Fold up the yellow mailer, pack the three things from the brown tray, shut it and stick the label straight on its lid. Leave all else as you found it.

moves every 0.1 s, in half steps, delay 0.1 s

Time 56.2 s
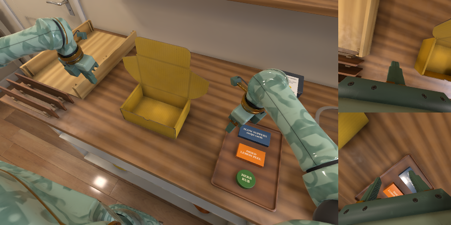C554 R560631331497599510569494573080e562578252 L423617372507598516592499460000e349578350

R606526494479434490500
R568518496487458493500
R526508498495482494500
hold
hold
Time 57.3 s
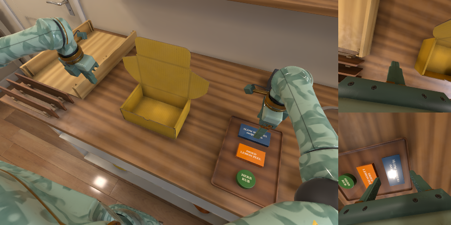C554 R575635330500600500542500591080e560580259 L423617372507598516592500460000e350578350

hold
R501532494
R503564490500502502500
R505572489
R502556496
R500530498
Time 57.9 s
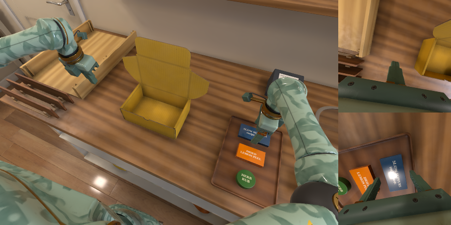C554 R575647329499600500543500590080e559585258 L424617372507598516592500460000e350578350

L498500498
hold
R498500500500500500474
R498500500
hold
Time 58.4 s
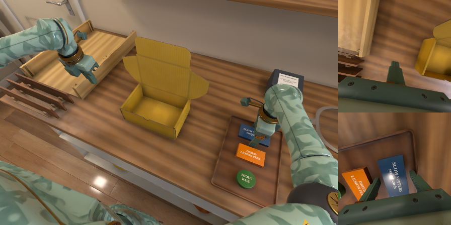C554 R575649329499600500543500590057e559586259 L423618372507598516592500460000e349578350

hold
hold
R500498498500500500495
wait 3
R496456500500504500500e504476498
R486418501500508500500e505462493
R458416502500524498500e505462491
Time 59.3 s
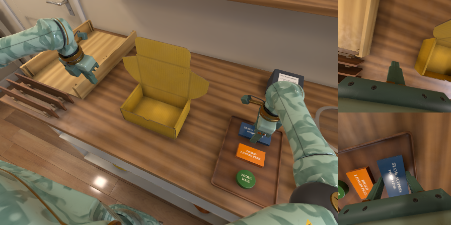C554 R574641329500600500545500589057e560582258 L423618372507598516592500460000e349578350

R428442505500542500500e504470496
R404460507498558500500
R390466510498568502500
R382466509498570502500
R382466509500572502500
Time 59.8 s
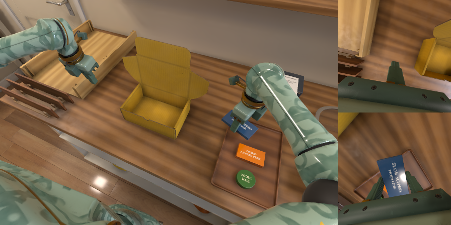C554 R550630331500600500583500556057e560575259 L423618372507599516592500460000e349578350

R380468511500572502500
R379472517498570500500
R376478529498568500500
R375486542500564500500
R378498553500558502500
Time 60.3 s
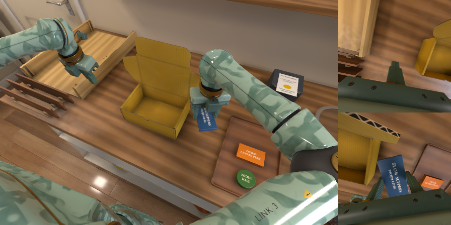C554 R519624337501600500600499497057e553567274 L423618372507598516592500460000e349578350

R383506561500552502500
R386510567502550502500
R391508564502546500500
R429504541502528500500
hold
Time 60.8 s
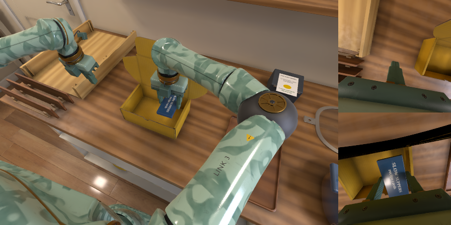C554 R492626352500600499591499458057e536563294 L423618372507598516592499460000e350578350

R498500500502502502500 L502498498
hold
hold
R498538500
R498580498
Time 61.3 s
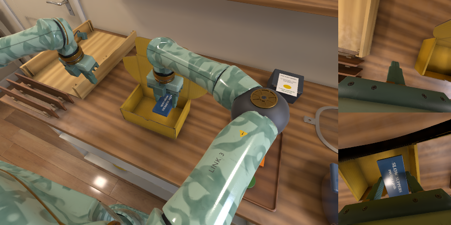C554 R492628352500600500591500458057e536565295 L423618372507598516592499460000e349578350

R498602496
R498594498
R498568498
R500542498502500500512
hold
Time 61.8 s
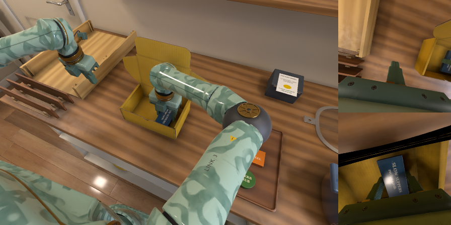C554 R492649352500600500591500458066e535577296 L423618372507598516592500460000e349578350

R500506498
hold
hold
hold
R500444500
R502392500
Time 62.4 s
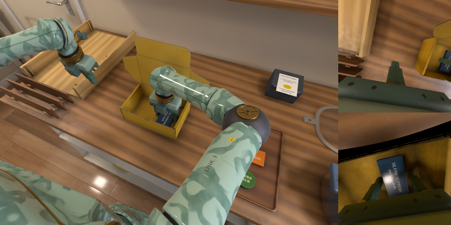C554 R492646352500600500591500458069e535576296 L423618372507599516592500460000e349578350

R504376498
R511396491500496500503
R536430477498484500500
R565462460498472500500
R591484441498462500500
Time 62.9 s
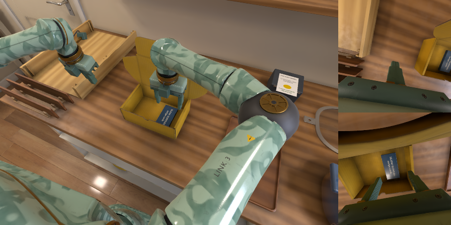C554 R499624348500600501595500467072e542563289 L423618372507598516592499460000e349578350

R606492432500454500504
R612500428498446500500
R614504429498440500500
R610514432498434500500
R606520434500430500500
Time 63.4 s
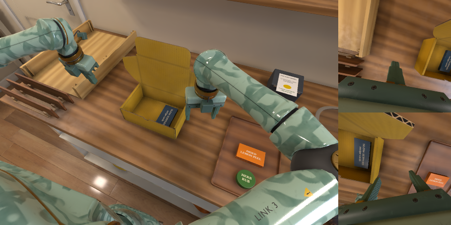C554 R527624331499600501599501516076e558569264 L423618372507598516592499460000e349578350

R601526439500428500500
R597528443500428498500
R595530445500428498500
R593528445500428498500
R593528443500428500500
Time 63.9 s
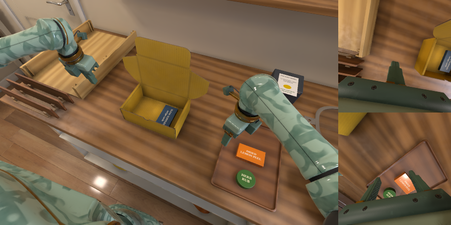C554 R553632316499600501569500573076e563576244 L423618372507598516592499460000e349578350

R588526448500432500500
R555516467500456498500
R521506488
hold
hold
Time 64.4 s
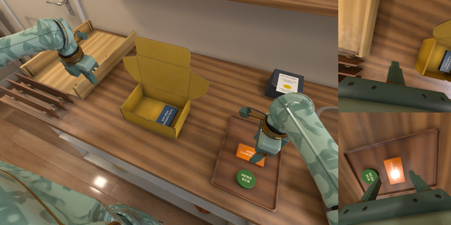C554 R565635309500600500542500591076e564577236 L423618372507598516592499460000e349578350

R500532498
R502562498
R502568498
R500552500
R500528500
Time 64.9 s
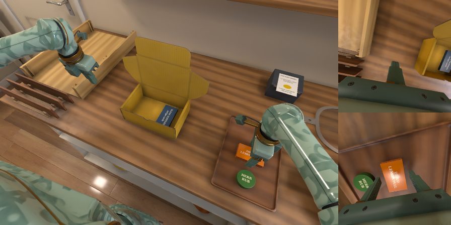C554 R566648309500600500542500591076e563581237 L423618372507598516592500460000e349578350

hold
R500500498
R498498498500500500475
hold
hold
